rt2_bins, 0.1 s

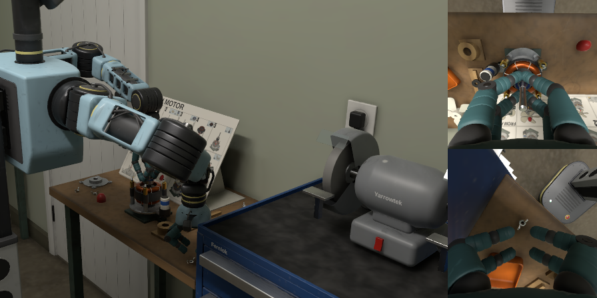R 282 -332 21, 0 0 -100, -64 77 0, 19, tips 19 -17 109, 19 18 110, -19 18 109, -19 -18 110. L 354 -47 119, 0 0 -100, -1 100 0, 0, tips 19 5 130, 19 -6 130, -19 -5 130, -19 6 130. Base. Camera -509 -1252 705, 66 68 -32, 73 -68 3

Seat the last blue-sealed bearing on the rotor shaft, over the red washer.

0 128 128 128 128 128 128 212 128 128 128 128 128 128 128 128 128 128 128 128 128 128 128 128 128 128 255 128 128 128 128 129 127 128 129 127 128 127 127 128 128 128
